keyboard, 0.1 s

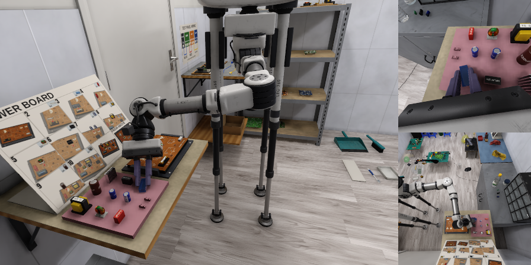R -187 420 503, 3 71 -71, -100 1 -3, 18. Base. Camera 437, -3 47 88, 100 6 0

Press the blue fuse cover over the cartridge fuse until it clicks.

> d1 r4 w1 x8
